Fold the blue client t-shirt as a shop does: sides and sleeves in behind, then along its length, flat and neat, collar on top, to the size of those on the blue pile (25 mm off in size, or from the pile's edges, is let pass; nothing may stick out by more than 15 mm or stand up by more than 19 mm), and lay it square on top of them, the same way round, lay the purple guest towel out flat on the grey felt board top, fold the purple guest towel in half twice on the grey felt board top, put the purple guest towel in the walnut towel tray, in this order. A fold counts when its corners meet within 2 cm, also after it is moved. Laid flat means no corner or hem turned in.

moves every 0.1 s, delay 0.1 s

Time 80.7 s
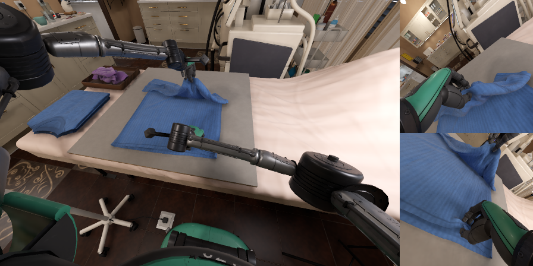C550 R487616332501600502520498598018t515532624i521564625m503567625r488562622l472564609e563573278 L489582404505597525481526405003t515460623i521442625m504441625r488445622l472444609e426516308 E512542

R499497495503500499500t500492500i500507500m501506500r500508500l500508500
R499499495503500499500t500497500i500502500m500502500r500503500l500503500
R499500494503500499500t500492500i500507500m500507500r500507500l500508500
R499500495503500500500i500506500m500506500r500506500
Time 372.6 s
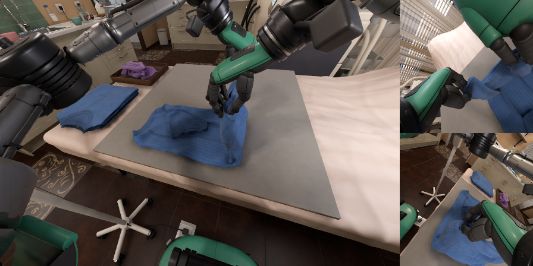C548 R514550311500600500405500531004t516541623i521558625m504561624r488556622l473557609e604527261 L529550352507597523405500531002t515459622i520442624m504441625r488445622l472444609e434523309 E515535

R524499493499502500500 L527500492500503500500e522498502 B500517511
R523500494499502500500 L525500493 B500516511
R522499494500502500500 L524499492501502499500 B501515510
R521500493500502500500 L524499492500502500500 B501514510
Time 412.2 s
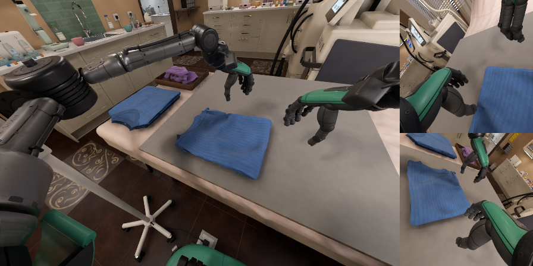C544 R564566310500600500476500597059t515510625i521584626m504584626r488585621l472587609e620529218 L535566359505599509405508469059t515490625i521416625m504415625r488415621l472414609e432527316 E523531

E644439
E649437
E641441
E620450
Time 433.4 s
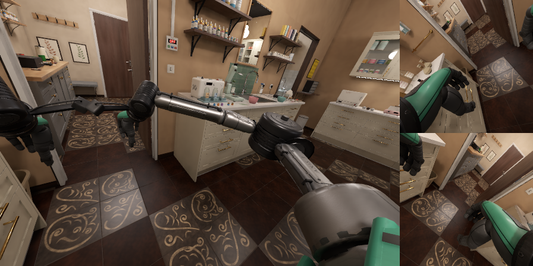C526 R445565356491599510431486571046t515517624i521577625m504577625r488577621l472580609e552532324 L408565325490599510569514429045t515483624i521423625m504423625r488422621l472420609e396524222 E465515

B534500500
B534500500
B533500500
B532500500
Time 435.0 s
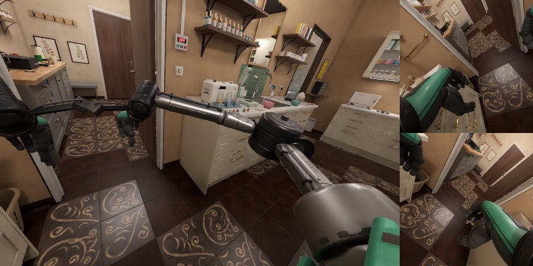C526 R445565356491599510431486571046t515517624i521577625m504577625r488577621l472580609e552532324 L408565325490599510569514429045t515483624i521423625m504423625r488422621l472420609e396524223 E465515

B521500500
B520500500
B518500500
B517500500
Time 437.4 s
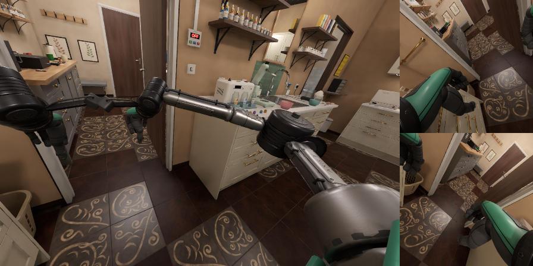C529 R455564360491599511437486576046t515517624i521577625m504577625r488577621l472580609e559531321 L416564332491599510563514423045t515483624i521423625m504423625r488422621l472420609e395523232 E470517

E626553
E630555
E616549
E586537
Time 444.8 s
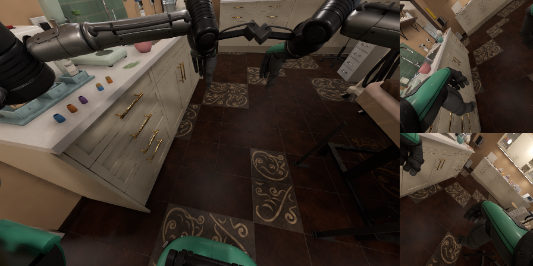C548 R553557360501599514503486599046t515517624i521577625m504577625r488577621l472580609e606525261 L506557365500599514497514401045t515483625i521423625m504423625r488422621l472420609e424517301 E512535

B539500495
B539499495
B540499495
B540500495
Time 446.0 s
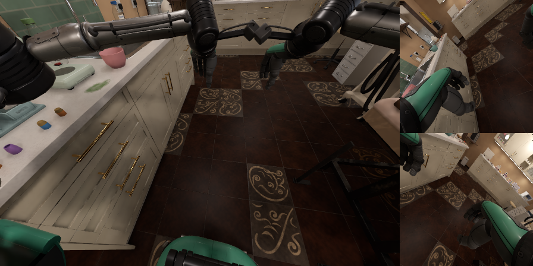C549 R553557360501599514503486599046t515517624i521577625m504577625r488577621l472580609e606525261 L506557365500599514497514401045t515483624i521423625m504423625r488422621l472420609e424517301 E512535

B538500495
B537499495
B536500495
B534500495
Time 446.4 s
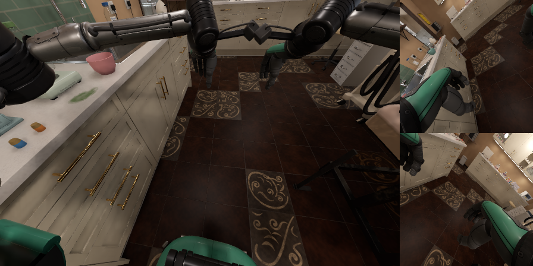C549 R553557360501599514503486599046t515517624i521577625m504577625r488577621l472580609e606525261 L506557365500599514497514401045t515483625i521423625m504423625r488422621l472420609e424517301 E512535

B533500496
B532500496
B531500496
B529500496
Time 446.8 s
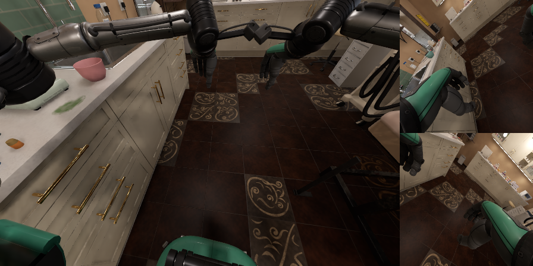C548 R553557360501599514503486599046t515517624i521577625m504577625r488577621l472580609e606525261 L506557365500599514497514401045t515483624i521423625m504423625r488422621l472420609e424517301 E512535

B527500497
B525500497
B524499497
B522500497
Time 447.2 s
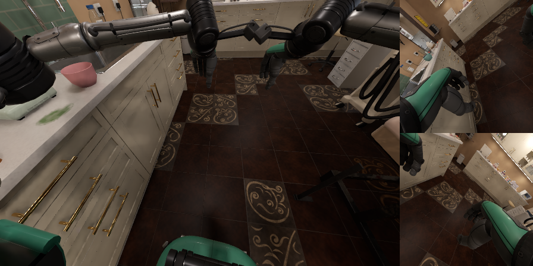C548 R553557360501599514503486599046t515517624i521577625m504577625r488577621l472580609e606525262 L506557365500599514497514401045t515483624i521423625m504423625r488422621l472420609e424517302 E512535

B520500498
B518500498
B516500498
B514500498
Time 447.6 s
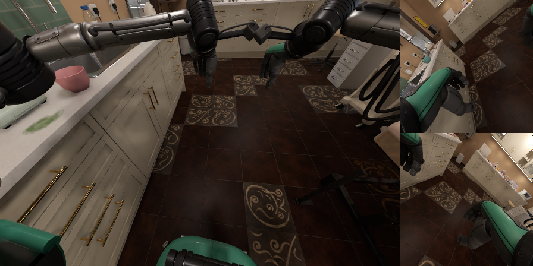C549 R553557360501599514503486599046t515517624i521577625m504577625r488577621l472580609e606525262 L506557365500599514497514401045t515483624i521423625m504423625r488422621l472420609e424517302 E512535

B511500498
B509500499
B507500499
B505500500
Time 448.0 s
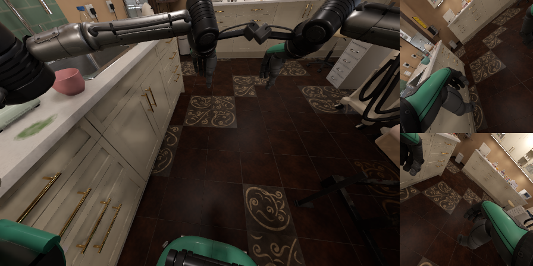C548 R553557360501599514503486599046t515517624i521577625m504577625r488577621l472580609e606525262 L506557365500599514497514401045t515483625i521423625m504423625r488422621l472420609e424517303 E512535

hold
B501500498
B503500494
B507500490
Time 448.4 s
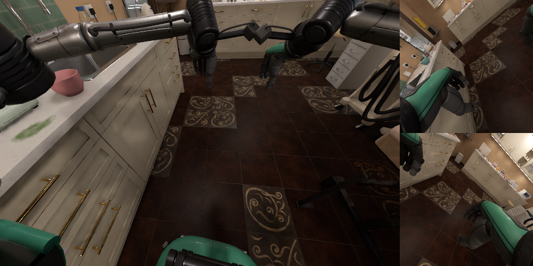C548 R553557360501599514503486599046t515517624i521577625m504577625r488577621l472580609e606525263 L506557365500599514497514401045t515483624i521423625m504423625r488422621l472420609e424517303 E512535

B511500485
B515500479
B519499473
B522499469
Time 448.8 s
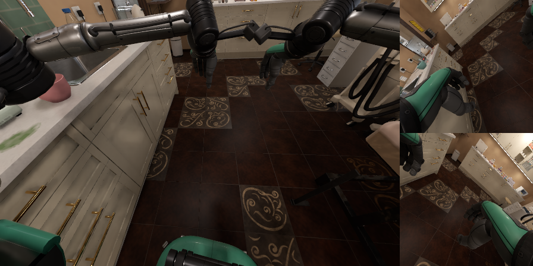C548 R553557360501599514503486599046t515517624i521577625m504577625r488577621l472580609e605525263 L506557365500599514497514401045t515483624i521423625m504423625r488422621l472420609e423517302 E512535

B524499465
B527499461
B529499457
B532499453
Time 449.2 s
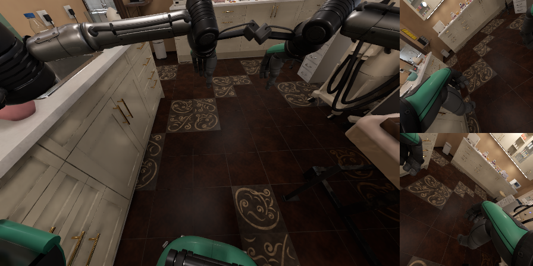C548 R553557360501599514503486599046t515517624i521577625m504577625r488577621l472580609e605525263 L506557365500599514497514401045t515483625i521423625m504423625r488422621l472420609e423517301 E512535

B534499450
B536498448
B537498446
B538498445
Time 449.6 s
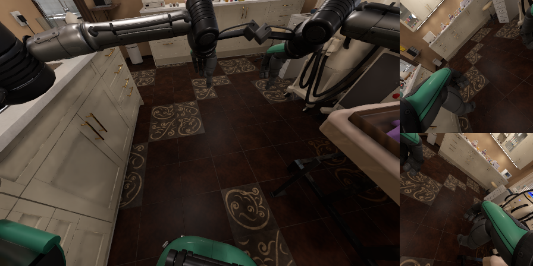C548 R553557360501599514503486599046t515517624i521577625m504577625r488577621l472580609e605525263 L506557365500599514497514401045t515483624i521423625m504423625r488422621l472420609e422517300 E512535

B538498444
B538498443
B539498443
B539499444
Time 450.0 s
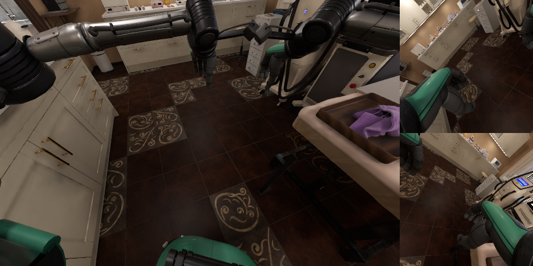C548 R553557360501599514503486599046t515517624i521577625m504577625r488577621l472580609e605525263 L506557365500599514497514401045t515483624i521423625m504423625r488422621l472420609e422517300 E512535

B538498445
B536498447
B535498449
B533499452
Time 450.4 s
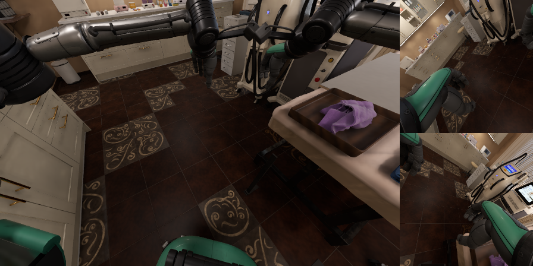C549 R553557360501599514503486599046t515517624i521577625m504577625r488577621l472580609e605524263 L506558365500599514497514401045t515483624i521423625m504423625r488422621l472420609e422517300 E512535

B531499454
B528499458
B526499462
B523499467
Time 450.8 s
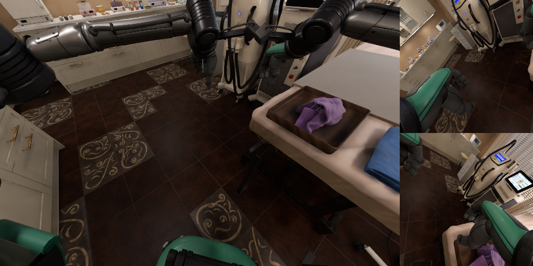C549 R553557360501599514503486599046t515517624i521577625m504577625r488577621l472580609e605524263 L506558365500599514497514401045t515483624i521423625m504423625r488422621l472420609e423517301 E512535

B520500471
B516500476
B513500481
B510500486
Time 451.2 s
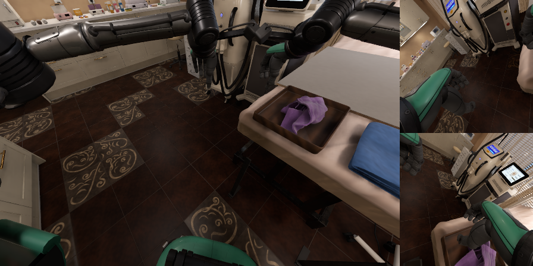C549 R553557360501599514503486599046t515517624i521577625m504577625r488577621l472580609e605524263 L506558365500599514497514401045t515483624i521423625m504423625r488422621l472420609e423517302 E512535

B506500491
hold
B502499497
B505498492
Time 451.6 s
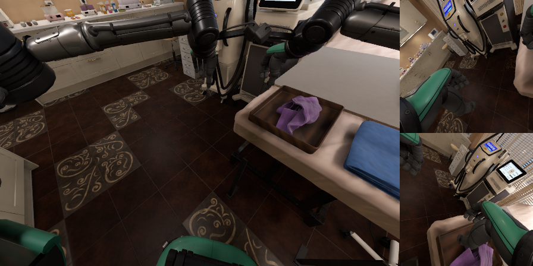C549 R553557360501599514503486599046t515517624i521577625m504577625r488577621l472580609e606524263 L506558365500599514497514401045t515483624i521423625m504423625r488422621l472420609e424517303 E512535

B509497486
B513497481
B517495477
B520494472
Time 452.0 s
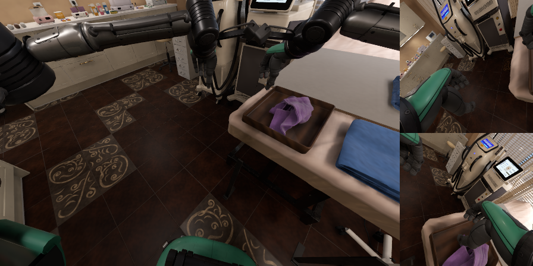C548 R553557360501599514503486599046t515517624i521577625m504577625r488577621l472580609e605525263 L506557365500599514497514401045t515483624i521423625m504423625r488422621l472420609e423517302 E512535

B522493467
B525492462
B528491458
B530490455
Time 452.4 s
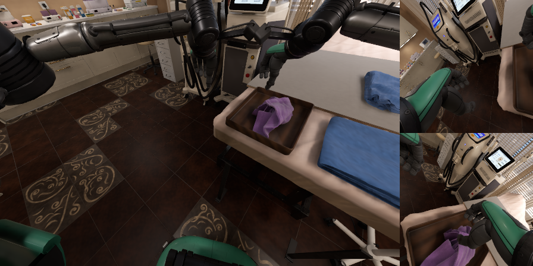C548 R553557360501599514503486599046t515517624i521577625m504577625r488577621l472580609e605525263 L506557365500599514497514401045t515483624i521423625m504423625r488422621l472420609e422517301 E512535

B532489452
B534489449
B536488446
B537488444
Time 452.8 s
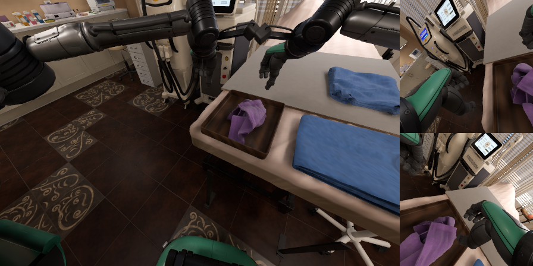C548 R553557360501599514503486599046t515517624i521577625m504577625r488577621l472580609e604525263 L506557365500599514497514401045t515483624i521423625m504423625r488422621l472420609e422517300 E512535

B538487444
B538487443
B538487442
B538487442
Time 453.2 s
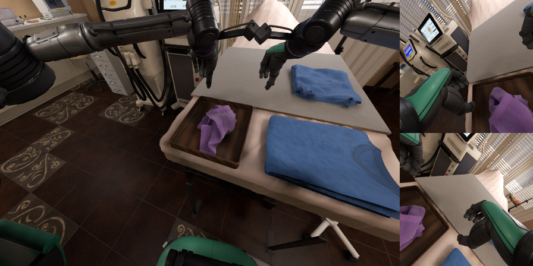C549 R553557360501599514503486599046t515517624i521577625m504577625r488577621l472580609e604525263 L506557365500599514497514401045t515483624i521423625m504423625r488422621l472420609e421517300 E512535

B538487444
B537487445
B536488447
B534489449
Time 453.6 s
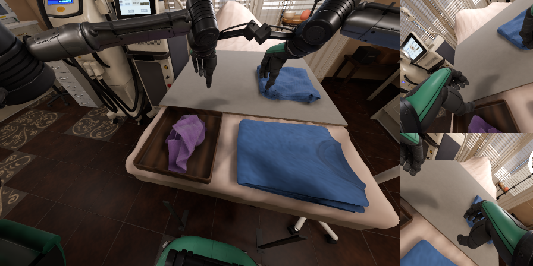C549 R553557360501599514503486599046t515517624i521577625m504577625r488577621l472580609e604524263 L506558365500599514497514401045t515483624i521423625m504423625r488422621l472420609e421517300 E512535

B532490452
B530490455
B528491459
B525492463
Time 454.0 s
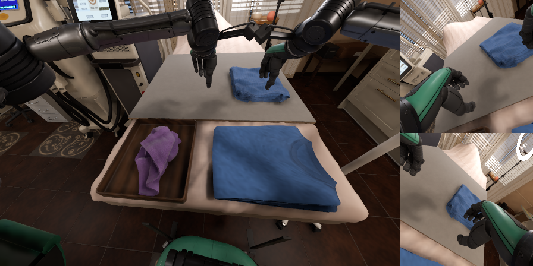C548 R553557360501599514503486599046t515517624i521577625m504577625r488577621l472580609e604525263 L506557365500599514497514401045t515483624i521423625m504423625r488422621l472420609e422517301 E512535

B522493467
B519494471
B516495476
B512496482
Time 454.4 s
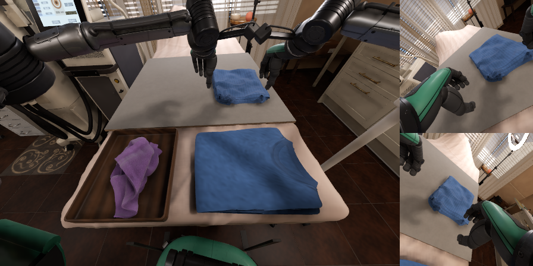C549 R553557360501599514503486599046t515517624i521577625m504577625r488577621l472580609e605525263 L506557365500599514497514401045t515483624i521423625m504423625r488422621l472420609e423517302 E512535

B508498488
B505499493
hold
hold
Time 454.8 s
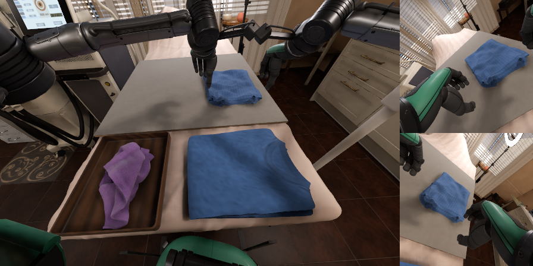C548 R553557360501599514503486599046t515517624i521577625m504577625r488577621l472580609e606525263 L506557365500599514497514401045t515483624i521423625m504423625r488422621l472420609e424517303 E512535

hold
hold
hold
R501502504 L501502503
R502506508500499500500i500501500r500501500 L503505506500499500500i500499500m500499500
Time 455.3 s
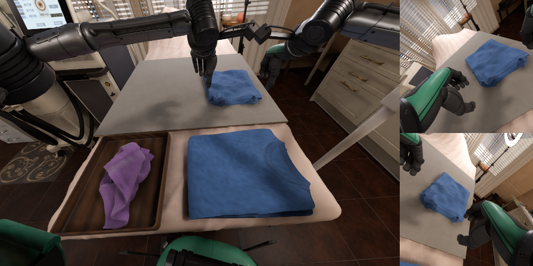C548 R553557360501599514503486599046t515517624i521577625m504577625r488577621l472580609e606525263 L506557365500599514497514401045t515483625i521423625m504423625r488422621l472420609e424517303 E512535

R503510513 L505510510501499500500
R504513518501498500500t500499500m500501500l500501500 L507513514501499500500t500501500r500499500l500499500
R505516522502498500500 L509516517501498500500m500499500
R505519524502498500500t500498500i500501500r500501500 L510519519501497500500t500502500i500499500m500499500r500498500l500498500
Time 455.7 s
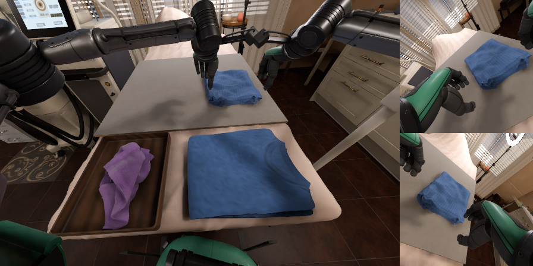C548 R555561365500599514501486599046t515516624i521578625m504578625r488578621l472580609e604527265 L508561369500599514498514401046t515484625i521423625m504423625r488422621l472420609e427519305 E512535

R505521525501498500500t500499500 L509520520502497500500t500501500m500499500r500499500
R505522525501497500500t500499500i500501500m500501500r500502500l500501500 L509521520502497500500t500501500i500498500m500499500r500499500
R505522524502497500500t500499500i500501500r500501500 L508522519502498500500t500501500m500499500
R505523522502497500500e488509509 L508524518502498500500e518510503
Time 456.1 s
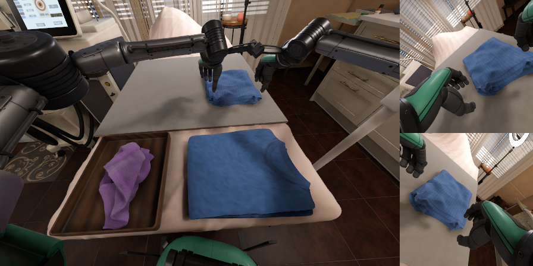C548 R557570376500599515498485599048t515515624i521578625m504579625r488579621l472581609e599531270 L512569377499599516502516401048t515485624i521422625m504421625r488421621l472419609e435523307 E512535

R505525520502498500500 L507525517e517510502
R504525519 L507525516502499499500e516512502
R503525516502500500500 L506524514
R502523512 L504522512502500500500
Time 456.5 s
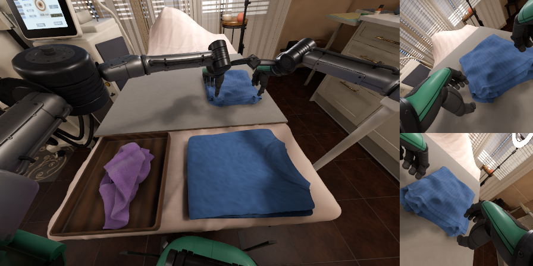C548 R559580385499599517495483598050t515515624i521579625m504579625r488580621l472581610e593536274 L515580385499598517504518402050t515485624i521421625m504421625r488421621l472418609e443528308 E512535

R502517508 L502517508
R501511504 L501511504
R501506501 L501506501
hold
